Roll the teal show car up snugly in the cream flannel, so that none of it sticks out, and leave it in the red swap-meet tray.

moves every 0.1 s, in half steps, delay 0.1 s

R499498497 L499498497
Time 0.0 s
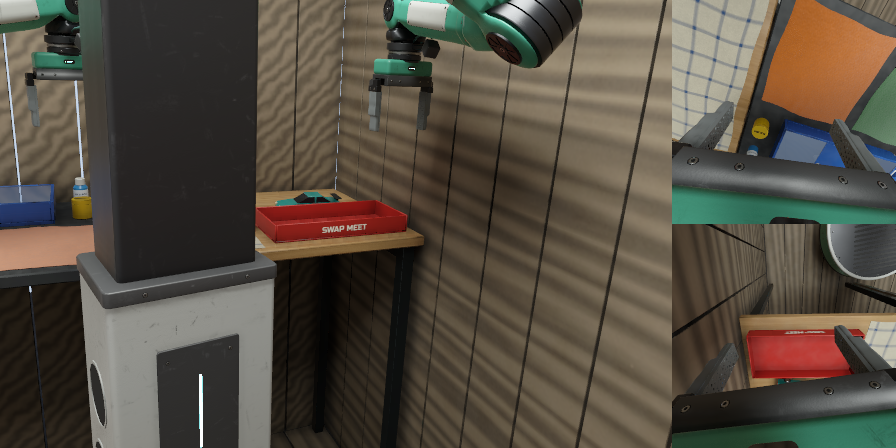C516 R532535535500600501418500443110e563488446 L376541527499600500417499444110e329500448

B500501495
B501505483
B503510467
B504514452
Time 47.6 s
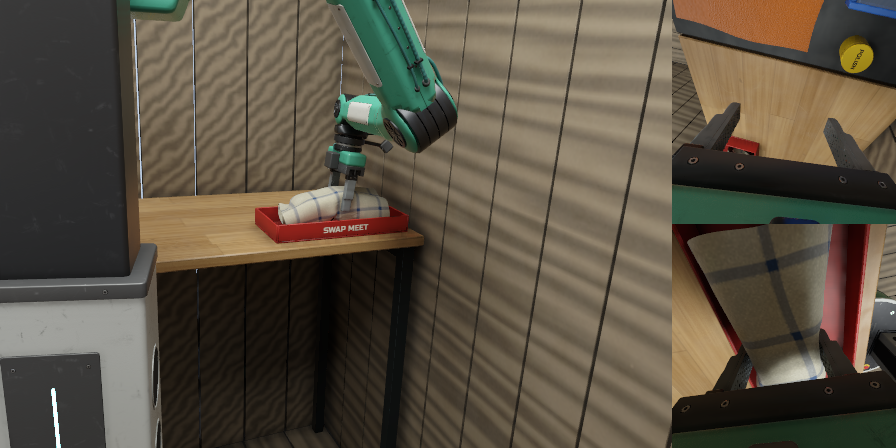C516 R506586571488599495542501409068e536523483 L378558550533594499460515590096e299497480

R501528490
R499522496
R499512497
hold
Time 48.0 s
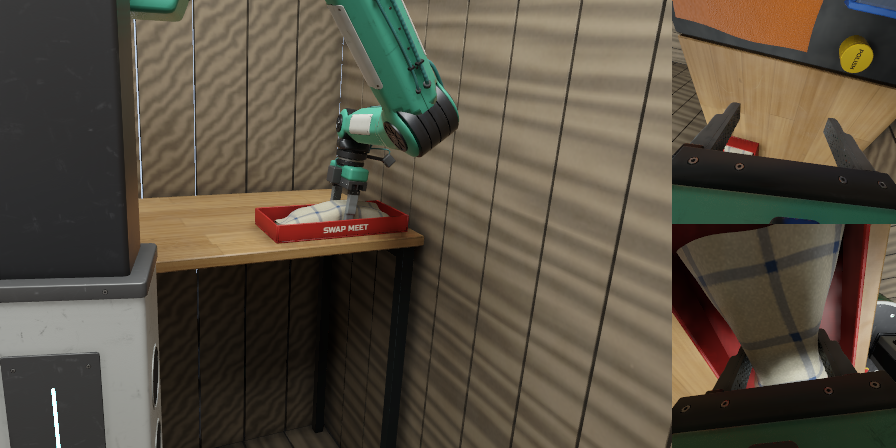C516 R507593568488599495542500409068e535524481 L378558550533594499460515590096e299497480

hold
hold
R499502497500500500518
hold
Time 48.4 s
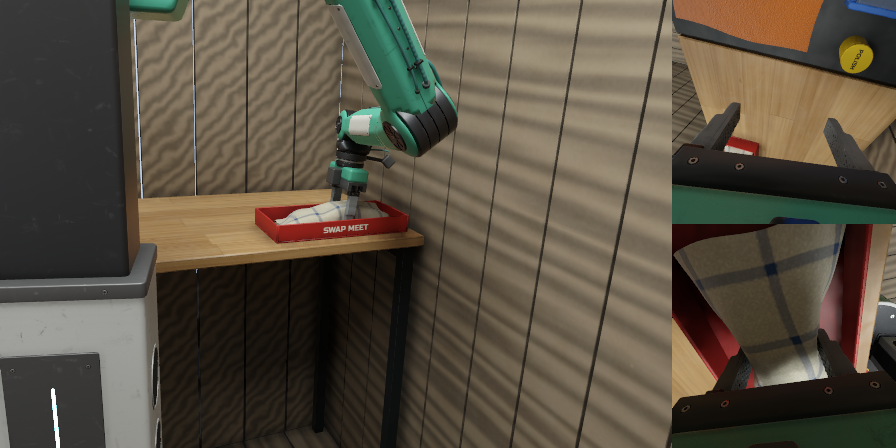C516 R507593568489599495542500409078e535524481 L378558550533594499460515590096e299497481

hold
R501496498
R501488498
R499476497
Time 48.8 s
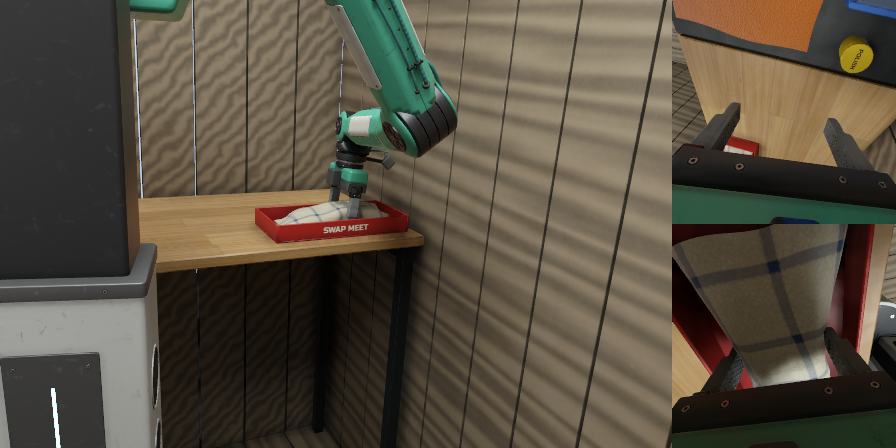C516 R507593568489599495542500409086e535524481 L378558550533594499460515590096e299497481

R499452497
R496426499e511490504
R478412497e506492508
R451410495e495498515
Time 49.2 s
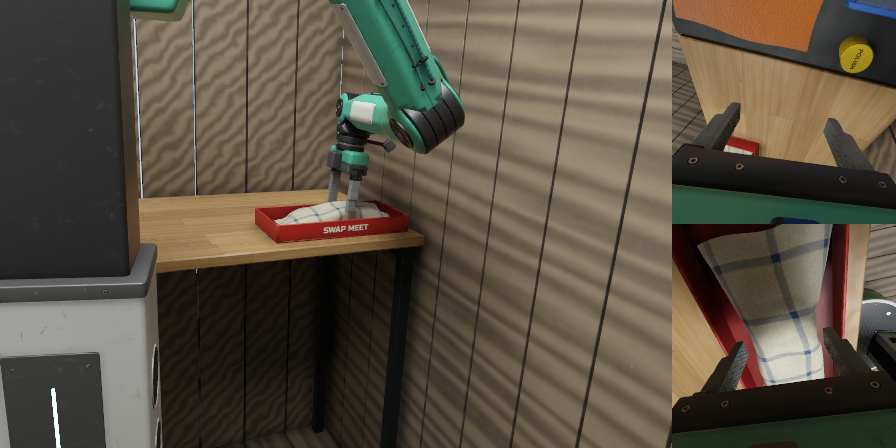C516 R505579568489599495542501409086e538522481 L378558550533594499460515590096e299497480

R428418494499500502505
R414436494
R422456494500500500504
R447472496
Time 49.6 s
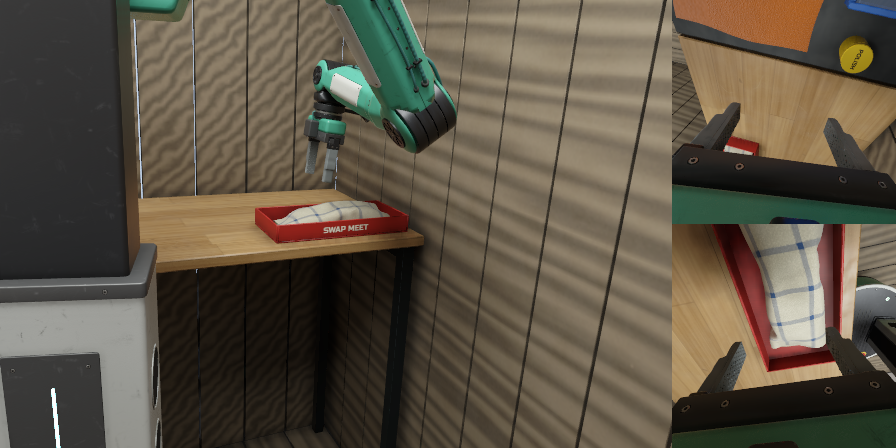C516 R491566567488599495542501409095e535523484 L378558550533594499460515590096e299497481

R471484497
hold
hold
R501498498
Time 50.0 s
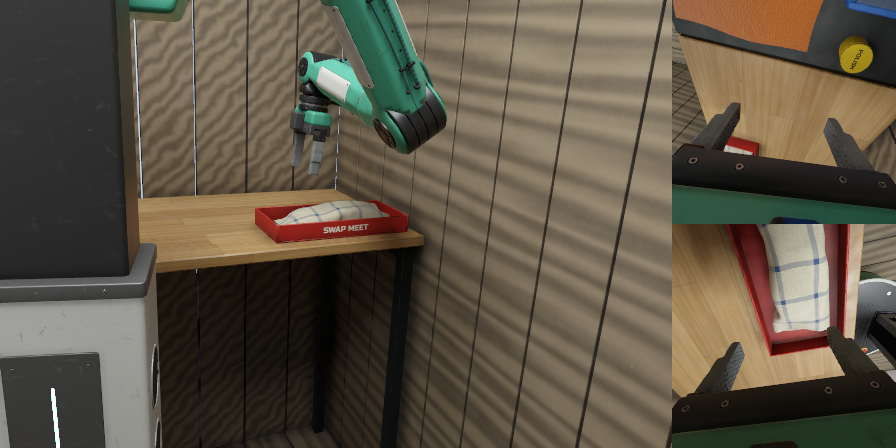C516 R486564567488599495542501409095e532524486 L378558550533594499460515590096e299497481

hold
hold
hold
hold
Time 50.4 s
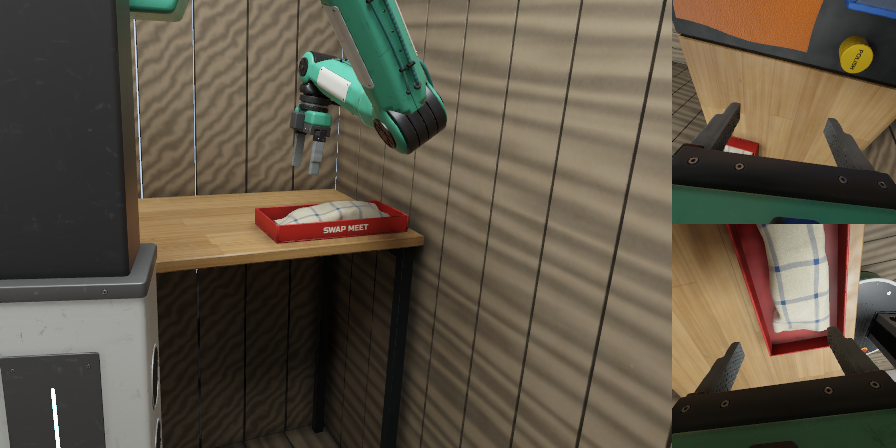C516 R486564567488599495542501409095e532524486 L378558550533594499460515590096e299497480

hold
hold
hold
hold
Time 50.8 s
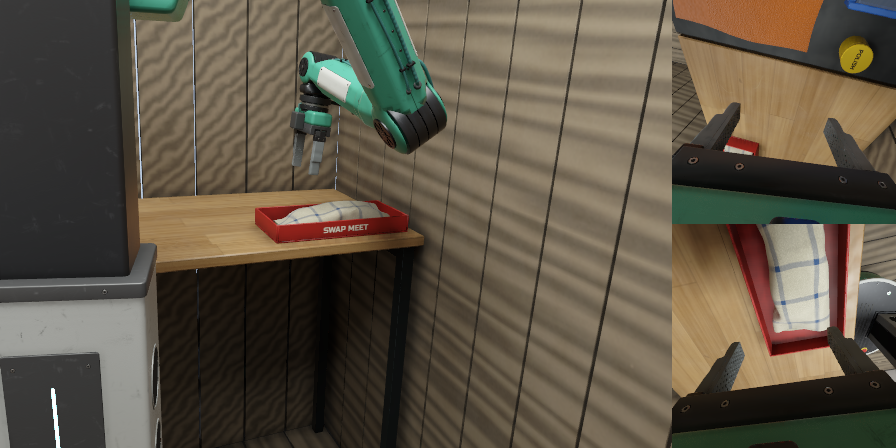C516 R486563567488599495542501409095e532524486 L378558550533594499460515590096e299497480

done
